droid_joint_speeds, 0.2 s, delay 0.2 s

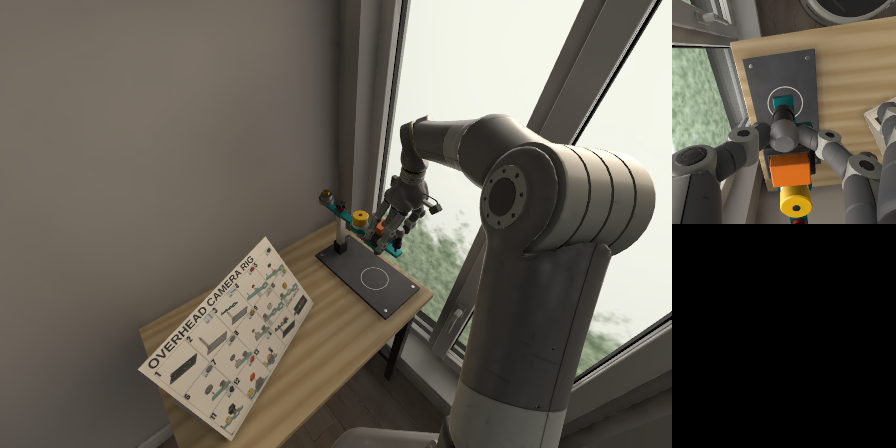R joints 13 23 18 88 -30 82 -141, 626 15 298, 0 1 -100, -56 83 1, 22, tips 0 -24 174, 30 100 174, 0 22 177, -30 95 177. Torso joints 732. Base. Camera 24 162 830, 76 5 -65, 7 -100 0

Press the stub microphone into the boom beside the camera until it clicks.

[0.00, 0.02, 0.00, 0.03, 0.02, -0.07, 0.03, 0.95, 0.000, 0.000, 0.000, 0.000, 0.000, 0.000, 0.000, 0.000, 0.000, 0.000, 0.000, 0.000, 0.000, 0.000, 0.000, 0.00]
